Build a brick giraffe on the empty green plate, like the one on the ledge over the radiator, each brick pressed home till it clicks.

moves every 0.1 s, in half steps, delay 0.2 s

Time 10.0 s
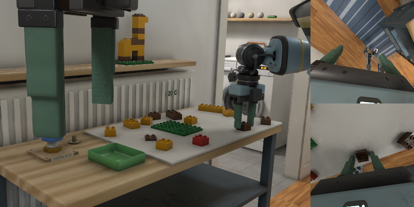C512 R572573521500600500583500556032e649514520 L486519325500600501517499599110e538464269

R498490500
R494472501e492506503
R470464501500496500500e470502518
R436470503500492500500e436486538
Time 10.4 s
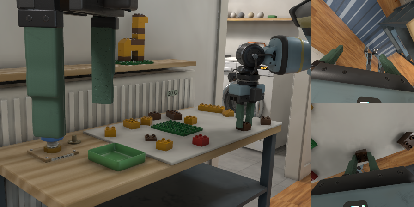C512 R571571521500600500583500556030e648515520 L486519325500600501517499599110e538464269

R408478505500488498500e403480547
R396484504500486498500
R390488505502486502500
R392492502500486502500
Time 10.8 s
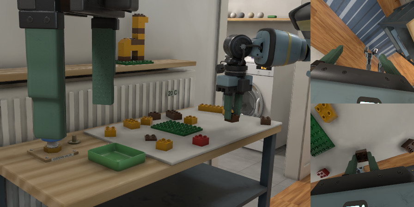C512 R556565521501600499579500562030e629511529 L486519325500600501517499599110e538464269

R390490503500486502500
R390492505500486500500
R396496504500488500500
R406502503502488502500e409482496
